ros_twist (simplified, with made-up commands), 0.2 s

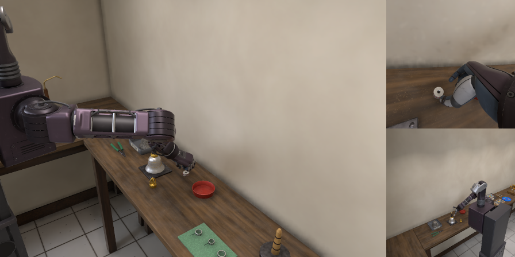R 562 -197 51, 26 23 -94, 67 -74 0, 24, tips 13 14 104, 13 64 105, 6 37 62, -8 34 55, -18 33 50. Base. Camera -146 -967 768, 62 64 -46, 72 -69 1

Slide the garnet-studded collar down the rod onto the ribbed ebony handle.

twist: {linear: {x: 0.008, y: 0.010, z: -0.035}, angular: {x: 0.00, y: 0.00, z: 0.00}}
gripper: {position: 0.024}
thumb: {thumb_x: 0.000, thumb_y: 0.000, thumb_z: 0.000}
index: {index_x: 0.000, index_y: 0.000, index_z: 0.000}
middle: {middle_x: 0.000, middle_y: 0.000, middle_z: 0.000}
ring: {ring_x: 0.000, ring_y: 0.000, ring_z: 0.000}
little: {little_x: 0.000, little_y: 0.000, little_z: 0.000}
cmd_vel: {linear: {x: 0.000, y: 0.000}, angular: {z: 0.00}}
